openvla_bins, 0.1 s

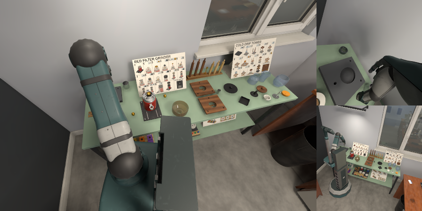R -354 -158 956, 10 54 84, -52 -69 51, 44, tips 15 7 124, 15 87 125, 6 43 74. Base. Head -86 54. Camera 861, 0 -58 -81

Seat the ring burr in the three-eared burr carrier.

111 128 135 127 126 128 116 128 128 128 128 128 128 128 128 128 128 128 128 128 128
